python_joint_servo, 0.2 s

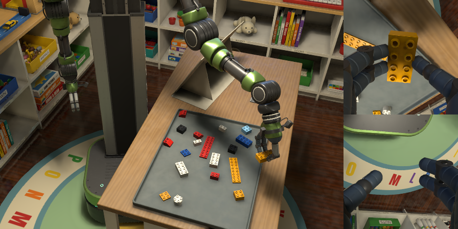R joints -11 -29 30 0 -18 0, -78 -252 627, 38 8 -92, 90 19 39, 45, tips 0 -32 145, 12 30 147, -12 30 147. L joints 34 28 58 14 -48 158, 601 550 952, 0 0 -100, 95 31 0, 25, tips 0 21 144, 12 -21 146, -12 -21 146. Torso joints 803. Base. Camera 1577 152 1989, -76 5 -65, 5 100 1
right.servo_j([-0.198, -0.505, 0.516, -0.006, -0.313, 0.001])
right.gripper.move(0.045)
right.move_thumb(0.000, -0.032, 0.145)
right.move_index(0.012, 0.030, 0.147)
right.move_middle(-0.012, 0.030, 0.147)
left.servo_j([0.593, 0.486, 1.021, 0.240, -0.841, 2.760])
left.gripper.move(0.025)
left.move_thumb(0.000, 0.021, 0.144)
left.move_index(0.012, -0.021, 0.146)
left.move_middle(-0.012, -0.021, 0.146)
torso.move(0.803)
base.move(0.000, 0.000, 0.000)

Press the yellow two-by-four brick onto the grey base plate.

right.servo_j([-0.198, -0.505, 0.515, -0.006, -0.312, 0.001])
right.move_index(0.012, 0.031, 0.147)
right.move_middle(-0.012, 0.031, 0.147)
left.servo_j([0.707, 0.357, 1.175, 0.384, -0.930, 2.518])
left.gripper.move(0.010)
left.move_thumb(0.000, -0.003, 0.134)
left.move_index(0.012, 0.003, 0.136)
left.move_middle(-0.012, 0.004, 0.135)
